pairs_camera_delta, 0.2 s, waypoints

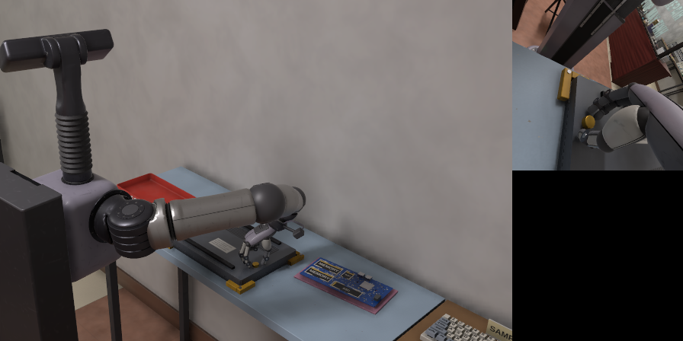R 0 248 1702, -2 90 43, -98 7 -18, 24, tips 13 21 105, 20 58 105, 5 58 105, -8 34 55. Base. Camera 991, 3 -90 -43

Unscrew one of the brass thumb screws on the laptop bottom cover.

position x=+0 y=+1 z=-1 rotation rx=-0.8 ry=+31.0 rz=+15.2 thumb thumb_x=+0 thumb_y=+0 thumb_z=+0 index index_x=+0 index_y=-1 index_z=+0 middle middle_x=+0 middle_y=+0 middle_z=+0 ring ring_x=+0 ring_y=+0 ring_z=+0 | base forward=+0 left=+0 turn_left=+0.0
